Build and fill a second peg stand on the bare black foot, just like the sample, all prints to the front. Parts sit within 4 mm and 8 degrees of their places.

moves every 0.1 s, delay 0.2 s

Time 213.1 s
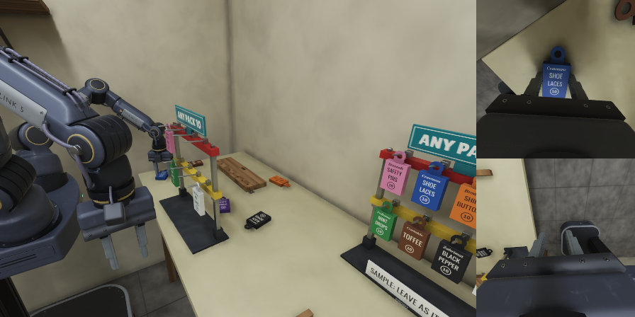C522 R445586340500600500415500447040e380486355 L400638537500600500600500493051e337532540

L500499500500500500495
hold
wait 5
L499487500502500499500
L500475498504501498500
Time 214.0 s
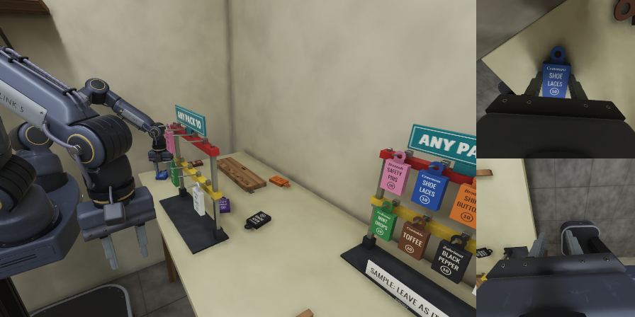C522 R445586340500600500415500447040e380486355 L400637537500600500600500493050e337532540

L502469491509502496500
L503470483514503495500
L504471476517504494500
L505474473517505494500e509471475
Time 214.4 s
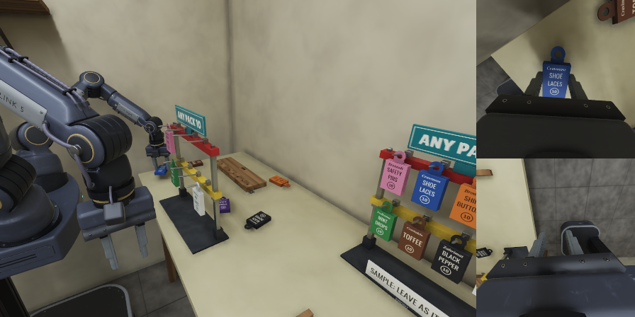C522 R445586340500600500415500447040e380486355 L402624532507598516599495489050e336520535

L505477472517505494500e511477477
L504477471517505494500
L505478471516506494500
L505479470516506494500
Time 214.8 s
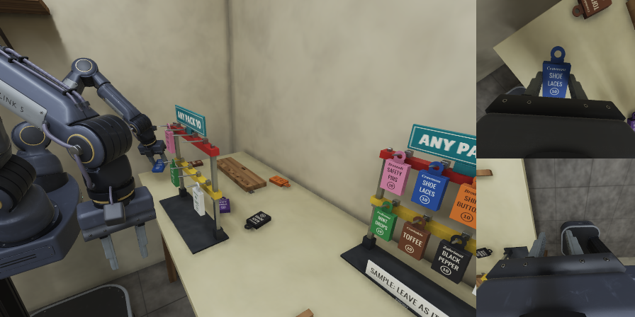C522 R445586340500600500415500447040e380486355 L403615521517591537598489481050e340509523

L505479470516506494500
L505478469516507494500
L505478469516508494500
L506477467516508494500
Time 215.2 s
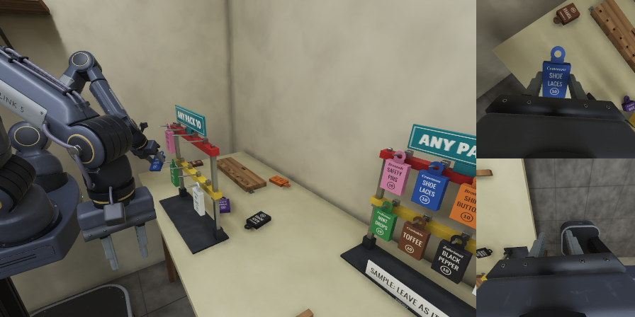C522 R445586340500600500415500447040e380486355 L406605506532576557593486466050e348504513

L506477467516508494500
L507476466516509494500e523500472
L507476466515509493500
L508475466515509493500
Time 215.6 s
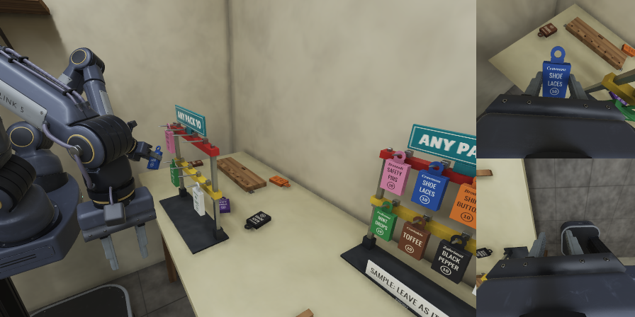C522 R445586339500600500415500447040e380486355 L409595491547557567586487451050e357503500

L509474464515510493500
L510474462514510493500
L512474462513510493500
L514473461513511493500
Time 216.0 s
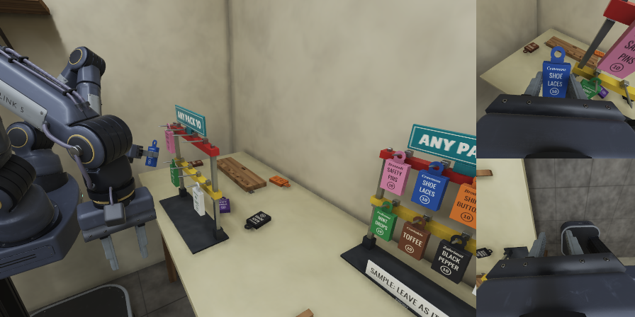C522 R445586339500600500415500447040e380486355 L413584475562537569577491437050e364502485

L516471459514511492500e508502468
L519471457513511492500e503499463
L523473458512511492500e498496461
L527475460511511492500e499500467
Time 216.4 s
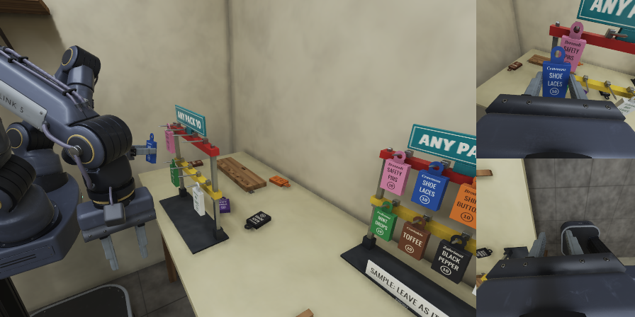C522 R445586339500600500415500447040e380486355 L420573458574518564566496425050e366502469

L528482472508510493500
L525490487506507495500
L515495496503504497500
L504498499501502499500
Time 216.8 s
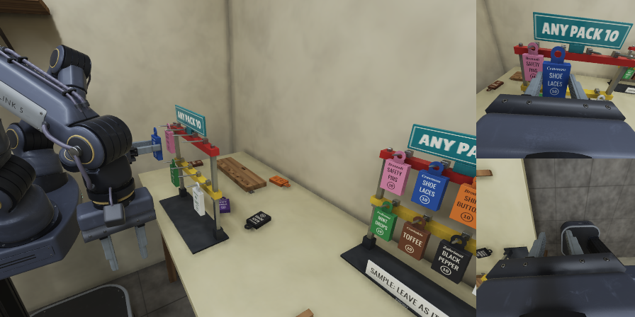C522 R445586339500600500415500447040e380486355 L432565446584502555555500416050e367503460

hold
hold
hold
hold
L498500501
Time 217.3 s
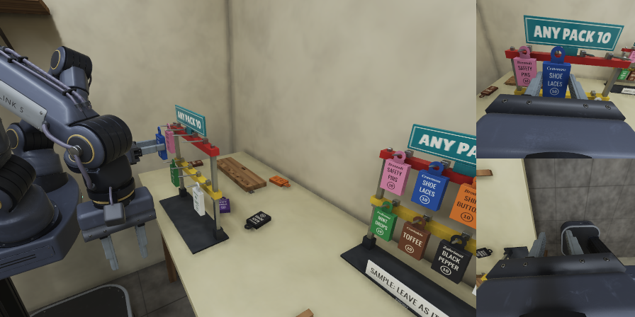C522 R445586339500600500415500447040e380486355 L433565445584501553553500416050e367503460

L498500502
L498499502500500499500
L498499501
hold
hold
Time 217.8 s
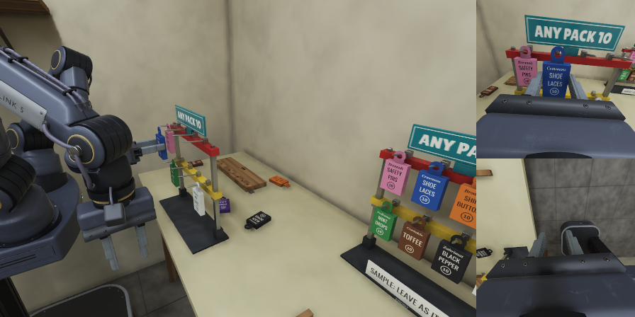C522 R445586339500600500415500447040e380486355 L433565446585500553553500415050e367503460

L503500503
L508501506
L511502508
L511501508
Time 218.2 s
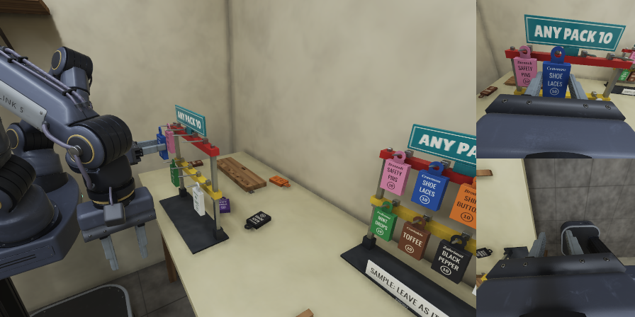C522 R445586339500600500415500447040e380486355 L435565447584500554554500416050e368504460

L511501508
L511501509
L510501508
L509501508
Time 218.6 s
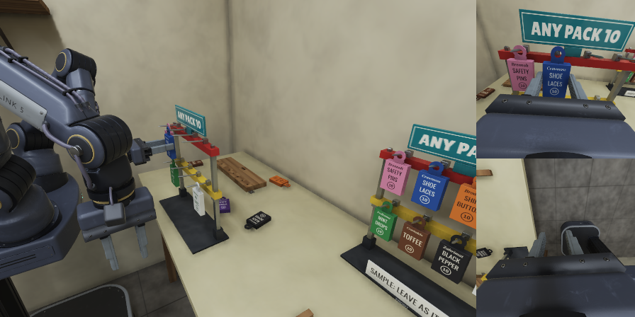C522 R445586339500600500415500447040e380486355 L441566451584500554554500416050e369505462

L507501506
L504502504
hold
L499500501
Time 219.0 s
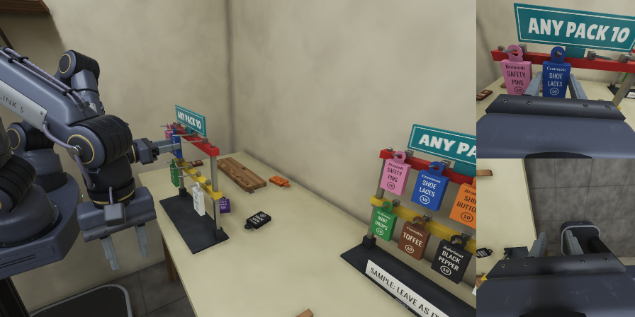C522 R445586339500600500415500447040e380486355 L445567453584500554554500416050e370506463

hold
hold
L499499500500500500510
hold
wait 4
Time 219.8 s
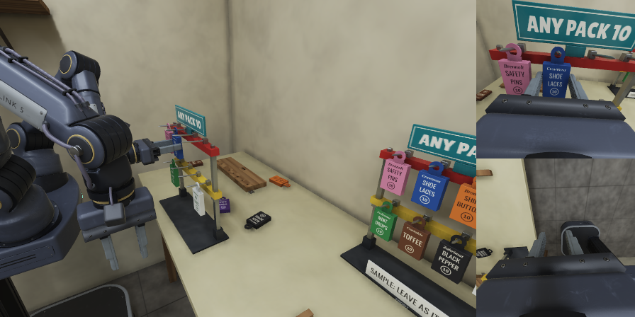C522 R445586339500600500415500447040e380486355 L445567453585500553553500415060e370506463

hold
hold
L488496493
L476494487499500501500
L466494487497500503500
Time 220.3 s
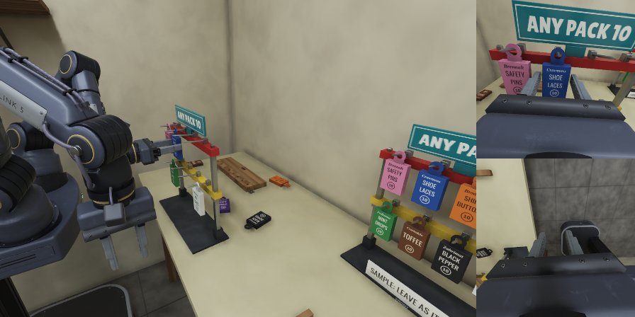C522 R445586340500600500415500447040e380486355 L443567452584500554554500416060e370505463

L461497495495499506516
L461504512492498508500e483484520
L463511529490498510500e481485533
L469517541490499511500
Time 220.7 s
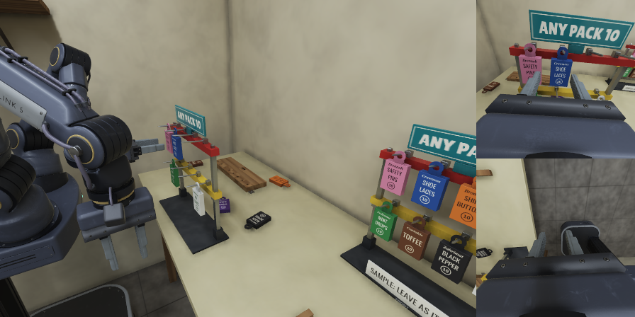C522 R445586339500600500415500447040e380486355 L426567452583514554555498416060e363499466

L474519546491499511500
L480521547491499511500
L484522547491500511500
L487522546491501510500
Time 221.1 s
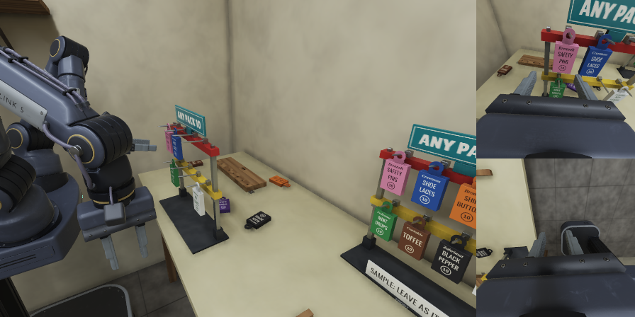C522 R445586340500600500415500447040e380486355 L416576472579534551556496417076e353494483

L489523548492501510500
L492523548492501509500
L495522548493502509500
L497522547493502509500
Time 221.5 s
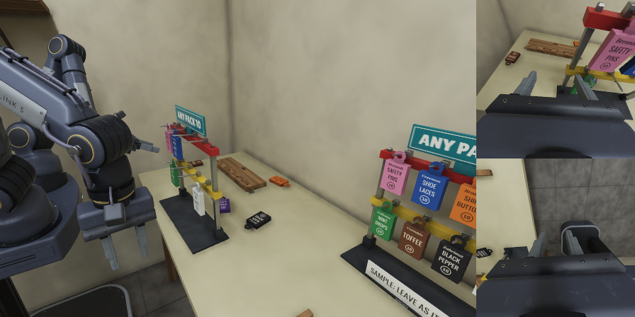C522 R445586339500600500415500447040e380486355 L413586493573551544555494417076e341492498

L499521546494502509500e481505524
L501521547495503509500e486507522
L503521548495504509500
L506520546495503508500
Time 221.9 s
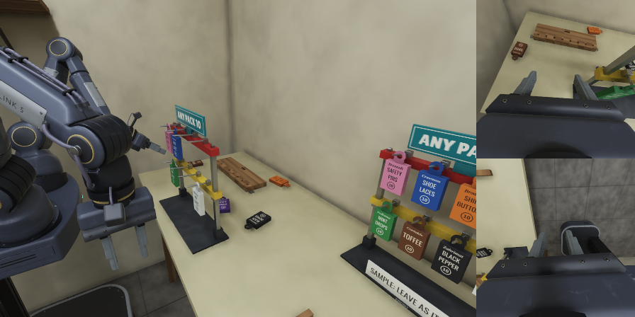C522 R445586339500600500415500447040e380486355 L414595511568563538553494415076e333494509

L507520546495503508500
L509519547496504508500
L511518547497504507500
L513519546497503507500
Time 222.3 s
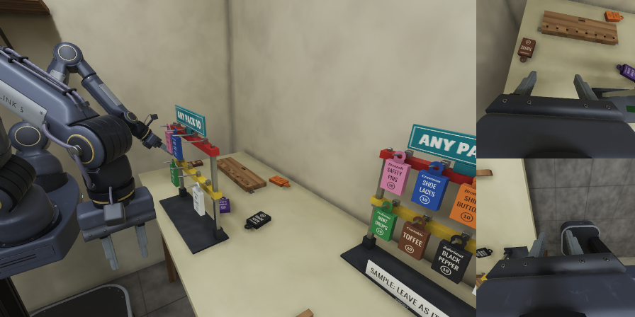C522 R445586340500600500415500447040e380486355 L418604531561574530549495413076e335498514

L514518544497503507500
L516516544498504507500
L517516544499504507500
L517520543499504507500
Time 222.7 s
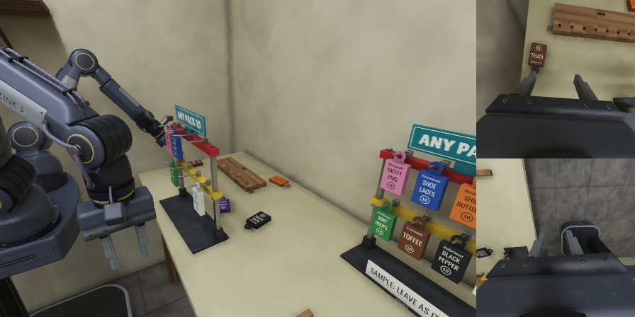C522 R445586340500600500415500447040e380486355 L426613553553582523543497410076e352504509

L517524540499504506500
L512526528499503505500
L506524516500502503500
L501513507500501501500
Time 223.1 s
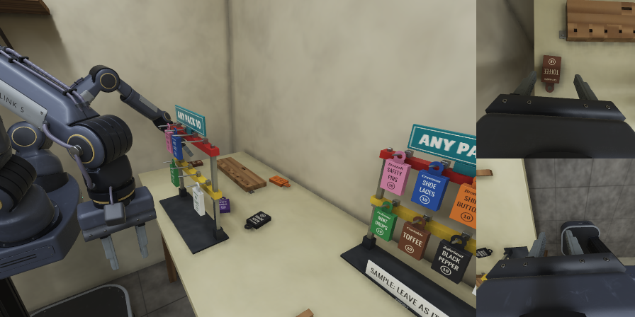C522 R445586340500600500415500447040e380486355 L433624568546587518538499408076e367521510

L499504502
hold
hold
hold
hold
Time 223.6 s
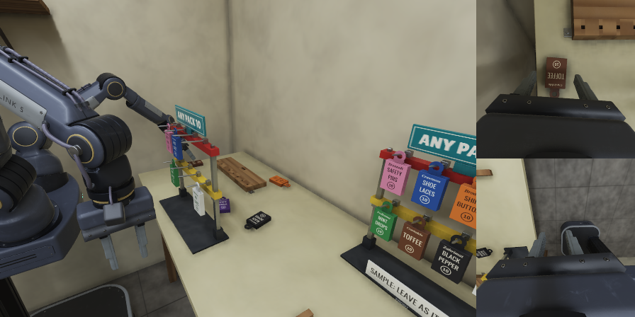C522 R445586340500600500415500447040e380486355 L433626569546587518538499407076e368524512

hold
L500499499
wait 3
L499510499
L499520499501499500500
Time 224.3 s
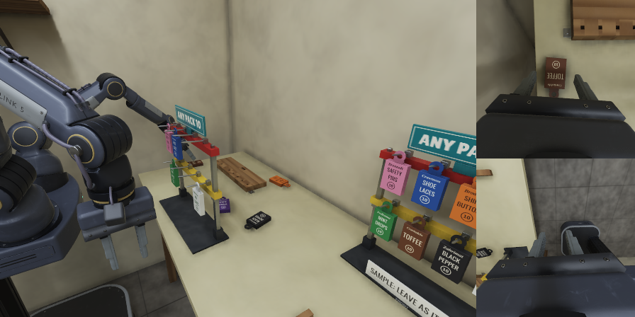C522 R445586340500600500415500447040e380486355 L434626569546587518538499407076e368524512

L498523499
L498520499
L499512500
hold
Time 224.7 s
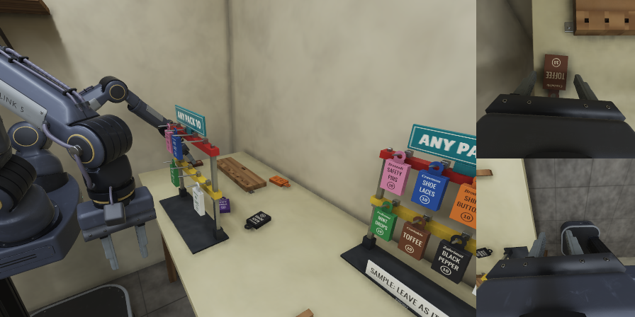C522 R445586340500600500415500447040e380486355 L433635568546587519539500408076e369529515

L499499500
L499499500500500500470
hold
hold
hold
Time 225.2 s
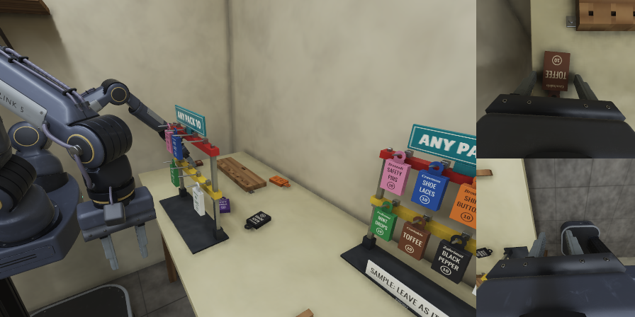C522 R445586340500600500415500447040e380486355 L433636569546587519539500408076e370530515

hold
hold
hold
hold
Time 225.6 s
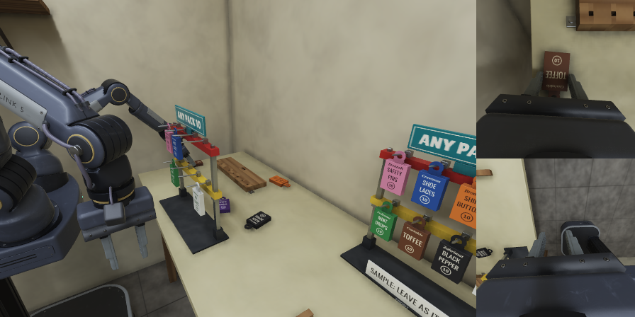C522 R445586340500600500415500447040e380486355 L434636569546587519539500408050e370530515

L499489500500498500495
L499479499499496499500
L498474498497491498500
L497477497496486497500
L496477494495483497500e505484478
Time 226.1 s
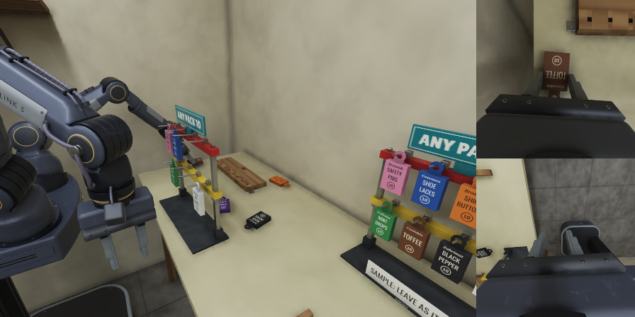C522 R445586340500600500415500447040e380486355 L433629568545587521545498411050e369525512

L495478492495483496500e505484477
L494479490495483495500e501483479
L493482488495483495500
L492483486495483494500
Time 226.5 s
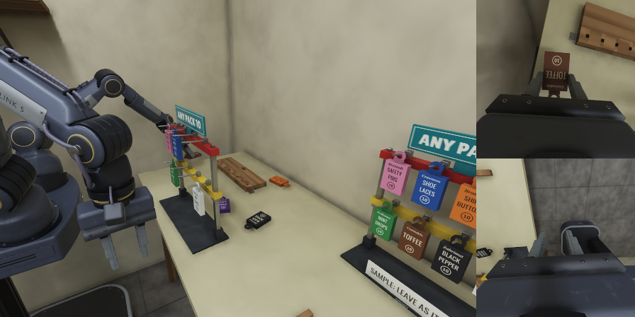C522 R445586340500600500415500447040e380486355 L431620565545586526566488426050e370518503

L492484485496483494500
L491485485496483493500
L491486483495483492500
L491488482495484492500
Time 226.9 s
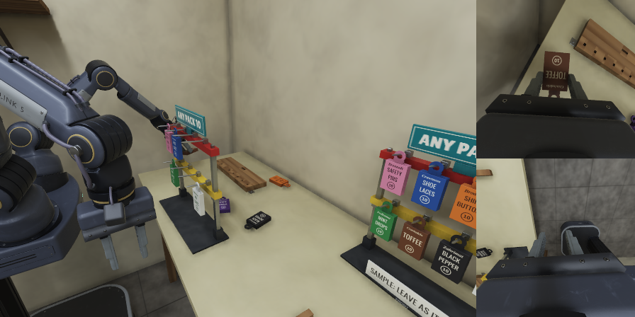C522 R445586339500600500415500447040e380486355 L428613558545583532581476447050e367510495

L491488482495484492500
L491488481495485492500
L491490480495485491500
L491491480495484490500
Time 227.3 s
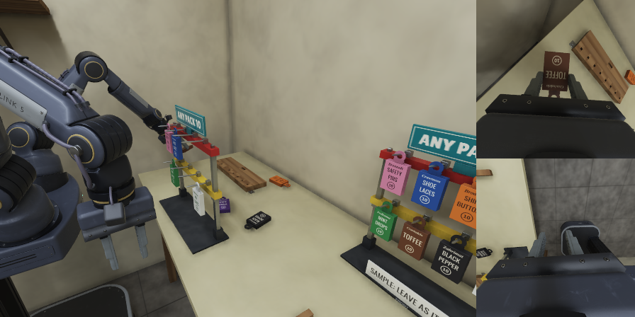C522 R445586339500600500415500447040e380486355 L424608551547580537588462470050e362502490

L490492480495485490500
L490492479495486490500
L491491479495486489500
L493491478495486488500
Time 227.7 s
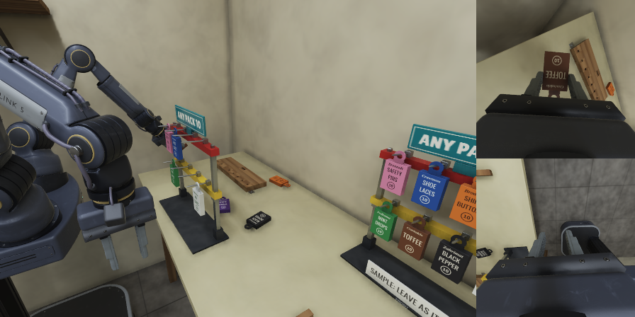C522 R445586340500600500415500447040e380486355 L420604542550576542585448494050e348496500

L493491477494486488500
L492492476494486488500
L492494476494487488500
L493495476494487487500
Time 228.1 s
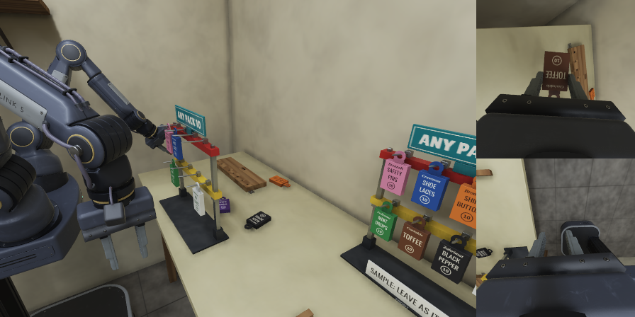C522 R445586340500600500415500447040e380486355 L418601533553572546575436513050e341495503

L494495476494487487500
L494494475494488487500
L494495474493489487500
L494496473493488487500
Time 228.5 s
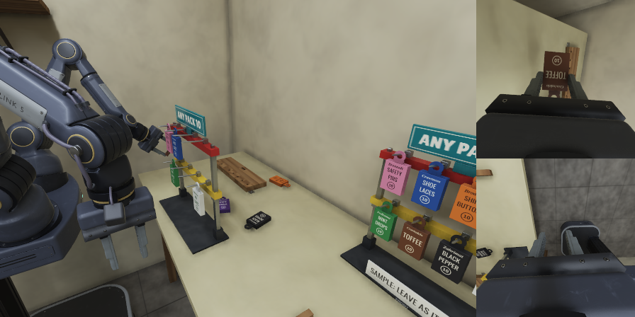C522 R445586340500600500415500447040e380486355 L415598521557565550555424535050e340494504

L495496473493488487500
L495496472492489487500
L496496472492489487500
L497497472492490487500
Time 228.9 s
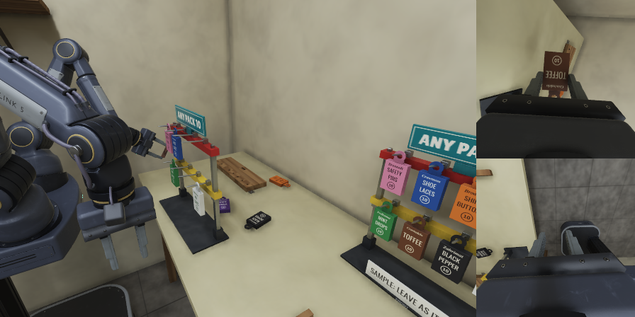C522 R445586340500600500415500447040e380486355 L413597510560560553535421550050e344495502

L498497471491490487500
L498498470491490487500
L498498469491491487500
L500498468490491487500
